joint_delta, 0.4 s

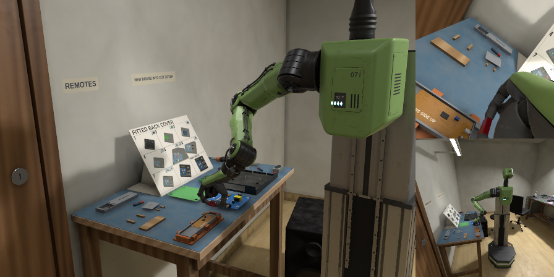R joints -53 58 134 -90 124, 192 -411 48, 1 -2 -100, 21 -98 2, 12, tips 18 28 107, 18 64 108, 6 45 63, -11 43 55. Torso joints 801. Base. Camera 1012 341 534, -71 -67 -22, -68 74 -3

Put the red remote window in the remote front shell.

R497496481531493488t501510496i502490495m500500500r500500500 B500500500
